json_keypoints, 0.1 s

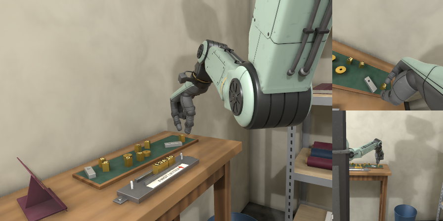R 421 -525 65, 2 -1 -100, 81 -59 2, 12, tips 20 34 149, 21 78 150, 8 52 90, -13 48 79. Base. Camera 153 254 285, 38 -91 -19, -93 -37 -6
{"arm": {"points": [418.1, -524.0, 185.3, 408.1, -515.4, 65.0, 433.6, -534.1, 65.7], "thumb": [19.6, 34.3, 148.6], "index": [20.6, 78.0, 150.1], "middle": [7.8, 52.3, 89.6], "ring": [-13.4, 48.3, 79.4]}, "base": [0.0, 0.0, 0.000]}

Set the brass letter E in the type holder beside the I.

{"arm": {"points": [418.9, -535.2, 183.1, 409.1, -527.7, 62.7, 434.2, -547.0, 63.7], "thumb": [19.7, 34.5, 148.6], "index": [20.7, 78.3, 149.7], "middle": [7.8, 52.4, 89.8], "ring": [-13.5, 48.3, 78.7]}, "base": [-0.1, 0.0, 0.000]}
